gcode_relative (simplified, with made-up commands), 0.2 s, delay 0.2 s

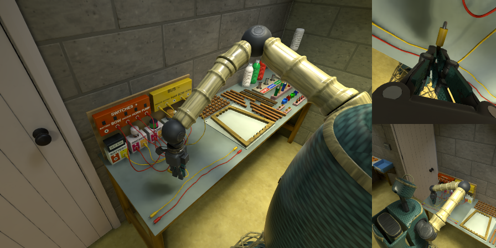R 515 186 89, -7 -3 -100, 41 -91 0, 5. Camera 99 458 762, 63 -46 -63, -59 -81 1

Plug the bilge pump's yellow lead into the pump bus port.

G91 G1 X13.4 Y-52.2 Z22.1 A-0.2 B-0.2 C-2.2 S0.0
